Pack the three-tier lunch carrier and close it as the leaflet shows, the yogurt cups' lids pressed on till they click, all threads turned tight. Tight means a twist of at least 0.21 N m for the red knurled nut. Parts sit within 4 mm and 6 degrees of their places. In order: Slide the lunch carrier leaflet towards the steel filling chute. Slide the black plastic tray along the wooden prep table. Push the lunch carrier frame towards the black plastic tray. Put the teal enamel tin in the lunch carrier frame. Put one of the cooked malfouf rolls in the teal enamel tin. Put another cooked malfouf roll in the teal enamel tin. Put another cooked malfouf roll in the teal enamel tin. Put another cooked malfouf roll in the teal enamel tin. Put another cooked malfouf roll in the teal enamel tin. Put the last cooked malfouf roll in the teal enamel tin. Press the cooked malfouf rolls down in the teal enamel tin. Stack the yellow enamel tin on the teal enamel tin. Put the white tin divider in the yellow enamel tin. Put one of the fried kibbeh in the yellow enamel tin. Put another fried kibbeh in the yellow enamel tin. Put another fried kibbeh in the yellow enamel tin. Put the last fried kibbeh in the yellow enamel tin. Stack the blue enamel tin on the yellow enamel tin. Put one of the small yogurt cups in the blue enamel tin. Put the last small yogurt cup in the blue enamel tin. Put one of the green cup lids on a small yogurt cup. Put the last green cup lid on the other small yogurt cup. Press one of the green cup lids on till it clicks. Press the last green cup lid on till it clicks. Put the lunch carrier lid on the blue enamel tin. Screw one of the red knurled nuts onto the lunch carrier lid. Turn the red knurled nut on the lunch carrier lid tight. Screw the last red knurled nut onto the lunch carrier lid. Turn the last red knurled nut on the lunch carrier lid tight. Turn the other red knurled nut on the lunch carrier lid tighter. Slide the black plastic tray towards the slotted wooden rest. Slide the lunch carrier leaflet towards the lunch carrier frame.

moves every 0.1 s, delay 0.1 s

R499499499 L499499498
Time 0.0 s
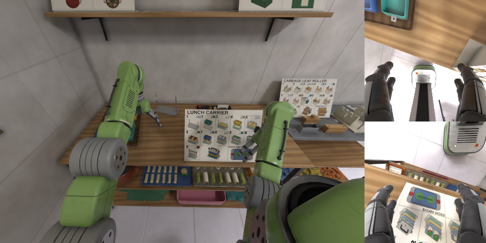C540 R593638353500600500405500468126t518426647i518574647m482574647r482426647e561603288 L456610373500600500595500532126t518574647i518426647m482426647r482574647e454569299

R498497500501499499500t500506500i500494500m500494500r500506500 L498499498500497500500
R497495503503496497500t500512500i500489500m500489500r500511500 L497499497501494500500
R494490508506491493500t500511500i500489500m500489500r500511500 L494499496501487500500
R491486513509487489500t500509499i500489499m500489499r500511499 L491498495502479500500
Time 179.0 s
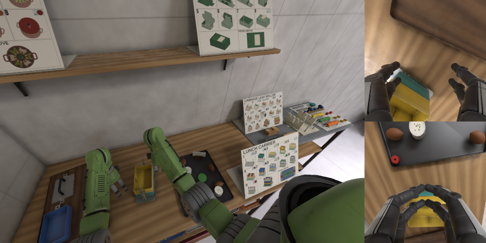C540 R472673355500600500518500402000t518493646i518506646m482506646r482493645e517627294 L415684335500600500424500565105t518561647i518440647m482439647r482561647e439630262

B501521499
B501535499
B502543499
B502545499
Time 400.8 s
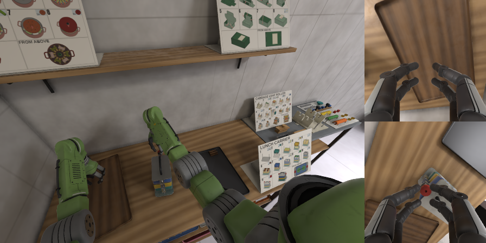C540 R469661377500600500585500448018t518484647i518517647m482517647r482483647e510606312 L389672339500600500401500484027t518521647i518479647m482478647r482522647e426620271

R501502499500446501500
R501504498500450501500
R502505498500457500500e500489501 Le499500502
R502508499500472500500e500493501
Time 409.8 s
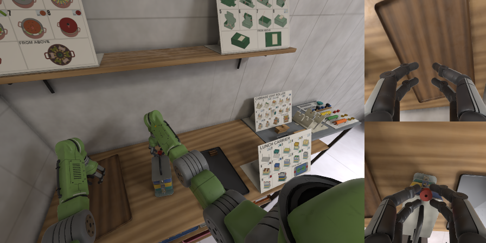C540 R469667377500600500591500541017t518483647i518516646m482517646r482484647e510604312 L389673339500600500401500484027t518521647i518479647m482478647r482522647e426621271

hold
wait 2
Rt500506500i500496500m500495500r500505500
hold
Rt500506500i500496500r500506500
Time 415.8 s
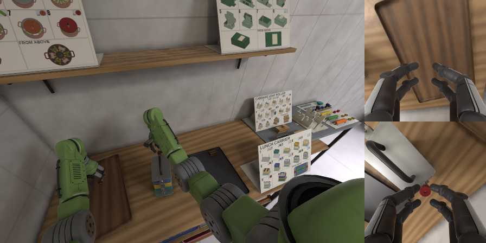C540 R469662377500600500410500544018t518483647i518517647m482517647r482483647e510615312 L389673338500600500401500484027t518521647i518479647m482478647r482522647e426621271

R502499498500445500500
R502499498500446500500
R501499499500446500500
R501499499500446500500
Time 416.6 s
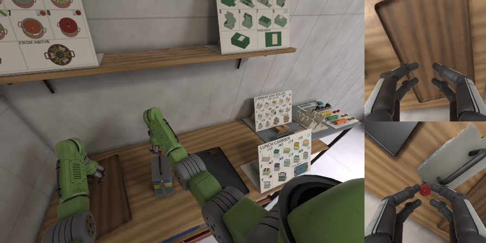C540 R469662377500600500462500408018t518483647i518517647m482517647r482484647e510610312 L389673339500600500401500484027t518521647i518479647m482478647r482522647e426621271

R501499498500446501500
R501499498500446500500
R502499499500446500500
R501499499500446500500
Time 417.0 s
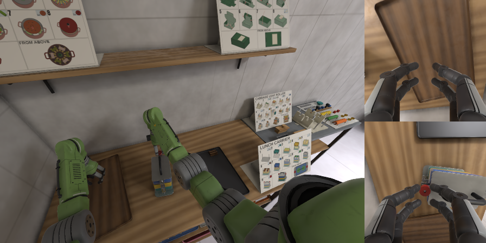C540 R469662377500600500541500409018t518483647i518517647m482517647r482484647e510608312 L389673339500600500401500484027t518521647i518479647m482478647r482522647e426621271

R501499499500446500500
R501499499500446501500
R502501498500446501500
R502502498501447500500
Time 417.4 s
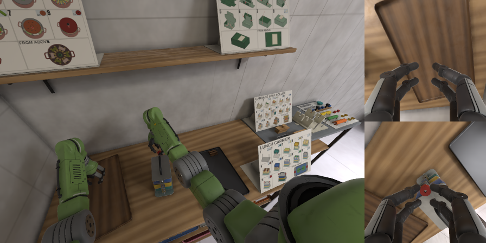C540 R469662377500600500595500468018t518483647i518517647m482517647r482484647e510605312 L389673339500600500401500484027t518521647i518479647m482478647r482522647e426621271

R502503499501451500500
R501504499500457500500
R501509499500472500500
R501511499500488500500
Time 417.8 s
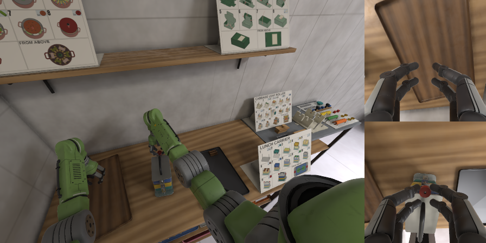C540 R469664377500600500594500535018t518483647i518517647m482517647r482484647e510603311 L389673339500600500401500484027t518521647i518479647m482478647r482522647e426621271

R501508499
R501502499500499501500
hold
hold
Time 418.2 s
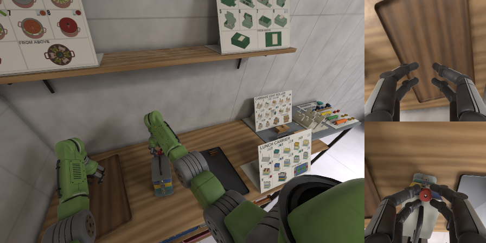C540 R469667377500600500591500541018t518483647i518517647m482517647r482484647e510604311 L389673338500600500401500484027t518521647i518479647m482478647r482522647e426621271

hold
hold
Rt500505500i500495500m500495500r500506500
hold
Rt500505500i500495500m500495500r500506500
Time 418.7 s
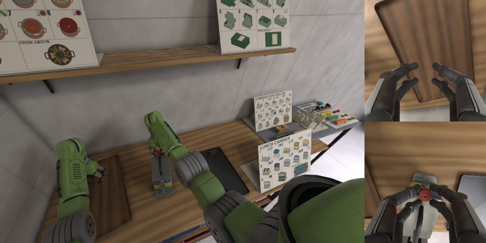C540 R469667377500600500591500541011t518487647i518514647m482514647r482487647e510604311 L389673339500600500401500484027t518521647i518479647m482478647r482522647e426621271

Rt500505500i500494500m500495500r500506500
Rt500505500i500494500m500495500r500506500
Rt500505500i500494500m500495500r500506499
Rt500501500i500499499m500495500r500501499
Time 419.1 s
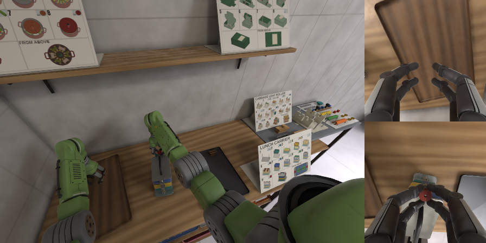C540 R469667377500600500591500541002t518492647i518510648m482509647r482492648e510604311 L389673339500600500401500484027t518521647i518479647m482478647r482522647e426621271

Rt500503498i500494497m500496498r500506497
Rt500507496i500488494m500490495r500512494
Rt500512494i500482491m500485491r500518491
R501499499500506500500m500485492
R501498499500517500500i500487494r500516493
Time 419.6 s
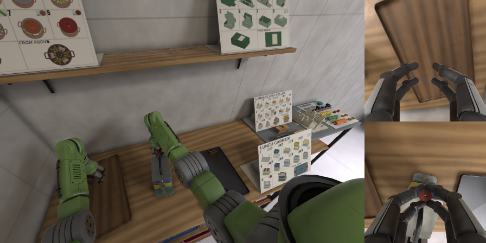C540 R469667377500600500591500541000t519493646i518506645m482507646r482495646e510604311 L389673338500600500401500484027t518521647i518479647m482478647r482522647e426621271

R502498499500530500500i500486494r500515493
R502498499500543500500
R501498499500551500500i500486493
R501498498500553500500m500485493
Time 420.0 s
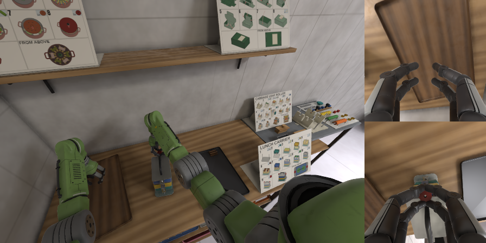C540 R469667377500600500599500489000t519494646i518505646m482507646r482496646e511607311 L389673338500600500401500484027t518521647i518479647m482478647r482522647e426621271

R502498498500553500500
R502498498500554500500
R501498498500554500500
R501499497500554499500r500515492
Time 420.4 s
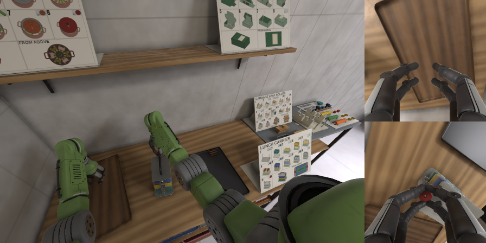C540 R469667377500600500569500428000t519494646i518505645m482507646r482496646e511609311 L389673338500600500401500484027t518521647i518479647m482478647r482522647e426621271

R501499498501554499500
R501499498500554500500
R501498498500554500500
R501499498500554500500
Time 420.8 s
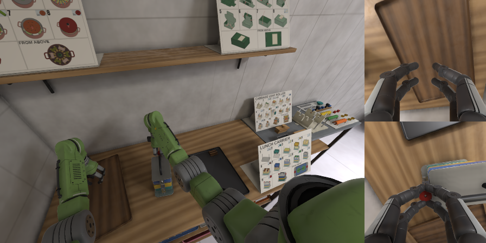C540 R469667377500600500495500400000t519494646i518505645m482507646r482496646e510612311 L389673338500600500401500484027t518521647i518479647m482478647r482522647e426621271

R500498498500554500500
R500498498500553500500
R501499498501553500500
R501498498501554500500
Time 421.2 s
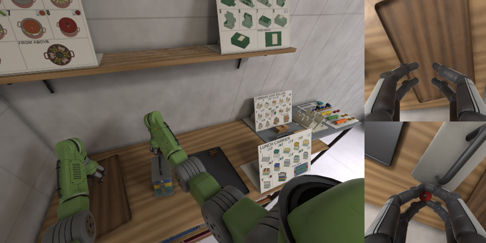C540 R469667377500600500424500435000t519494646i518505645m482507646r482496646e510614312 L389673338500600500401500484027t518521647i518479647m482478647r482522647e426621271

R500498498500554501500
R500498499500553501500
R501498499500554500500
R501498498500554500500
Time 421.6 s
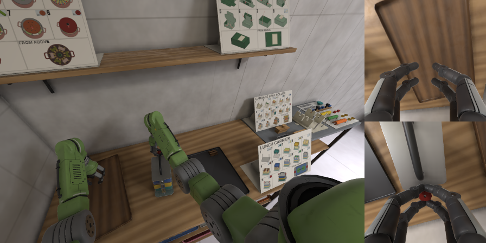C540 R469667377500600500400500509000t519494646i518505645m482507646r482496646e510616312 L389673338500600500401500484027t518521647i518479647m482478647r482522647e426621271

R500498499500553500500
R500498499500553500500
R501498498501554500500
R500498499501554500500
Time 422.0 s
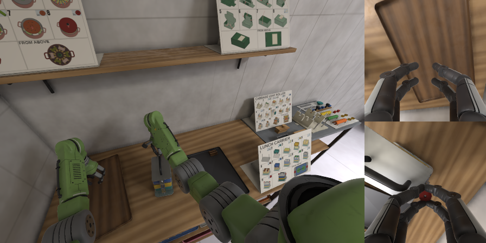C540 R469667377500600500438501578000t519494646i518505645m482507646r482496646e510617312 L389673338500600500401500484027t518521647i518479647m482478647r482522647e426621271

R500498499500547501500
R501498499500536501500
R501498499500523500500
R501498499501510500500t500509496i500489495m500487494r500513494
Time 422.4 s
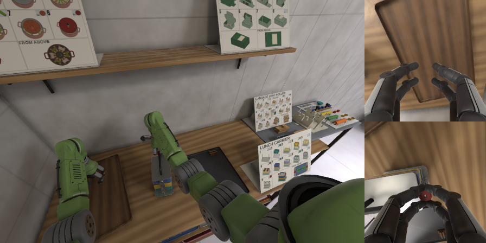C540 R469667377500600500506500600000t519494646i518505645m482507646r482496646e510617312 L389673338500600500401500484027t518521647i518479647m482478647r482522647e426621271

Rt500507497i500491496m500490495r500510495
R501498499500500500500i500490496m500489495r500511495
Rt500509496i500489495m500487494r500513494
Rt500510496i500487494m500485493r500515493
